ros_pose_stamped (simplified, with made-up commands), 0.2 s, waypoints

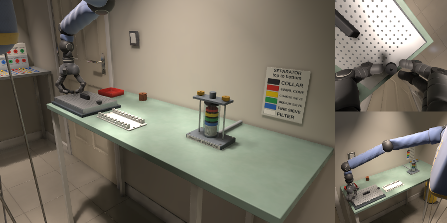R 876 83 895, -1 0 -100, -10 99 1, 34, tips 0 -29 158, 15 28 160, -15 27 160. Base. Camera -481 -652 1267, 94 12 -32, 13 -99 0
pose: {position: {x: 0.8762, y: 0.0832, z: 0.8950}, orientation: {x: 0.052, y: -0.999, z: -0.003, w: 0.003}}
gripper: {position: 0.0341}
thumb: {thumb_x: 0.0000, thumb_y: -0.0292, thumb_z: 0.1585}
index: {index_x: 0.0152, index_y: 0.0275, index_z: 0.1600}
middle: {middle_x: -0.0152, middle_y: 0.0275, middle_z: 0.1601}
base: {forward: 0.0000, left: 0.0000, turn_left: 0.000}

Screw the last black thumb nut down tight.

pose: {position: {x: 0.8766, y: 0.0825, z: 0.8956}, orientation: {x: 0.280, y: -0.960, z: -0.002, w: 0.000}}
thumb: {thumb_x: 0.0000, thumb_y: -0.0291, thumb_z: 0.1585}
index: {index_x: 0.0152, index_y: 0.0270, index_z: 0.1602}
middle: {middle_x: -0.0152, middle_y: 0.0270, middle_z: 0.1604}
